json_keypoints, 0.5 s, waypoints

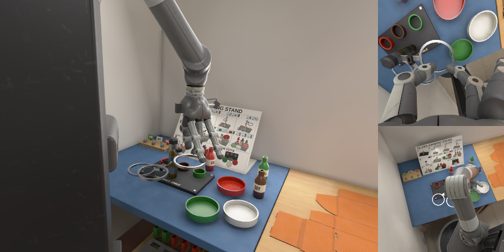R 232 -346 204, 1 0 -100, -98 -22 -1, 22, tips 0 -23 176, 30 125 157, 0 22 178, -30 122 159. Base. Camera -484 -129 499, 92 -26 -29, -26 -96 5
{"arm": {"points": [231.0, -345.7, 323.9, 252.2, -341.5, 204.0, 211.5, -350.5, 203.7], "thumb": [0.0, -23.3, 176.2], "index": [30.3, 124.6, 157.0], "middle": [0.0, 21.6, 178.0], "ring": [-30.3, 122.3, 159.2]}, "base": [0.0, 0.0, 0.000]}

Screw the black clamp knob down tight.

{"arm": {"points": [344.0, -320.0, 341.4, 375.9, -315.3, 221.5, 313.2, -323.5, 221.2], "thumb": [0.0, -34.3, 176.1], "index": [30.3, 124.1, 157.5], "middle": [0.0, 32.3, 178.0], "ring": [-30.3, 125.9, 155.7]}, "base": [-0.1, 0.0, 0.000]}
